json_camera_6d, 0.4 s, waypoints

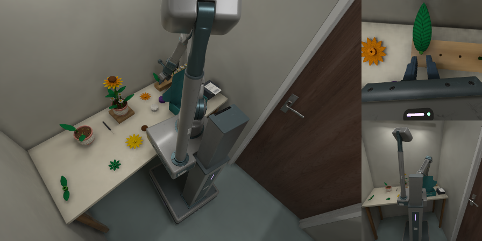R -148 -300 1398, -39 35 85, 60 -61 52, 18. Base. Camera 1019, 8 -60 -79
{"arm": {"position": [-0.148, -0.300, 1.398], "rotation": [-0.697, -0.717, -0.031, 0.599, -0.605, 0.524], "gripper": 0.018}, "base": [0.000, 0.000, 0.000]}

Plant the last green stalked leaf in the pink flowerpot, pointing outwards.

{"arm": {"position": [-0.159, -0.294, 1.418], "rotation": [-0.690, -0.723, -0.024, 0.608, -0.598, 0.521], "gripper": 0.018}, "base": [0.000, 0.000, 0.000]}
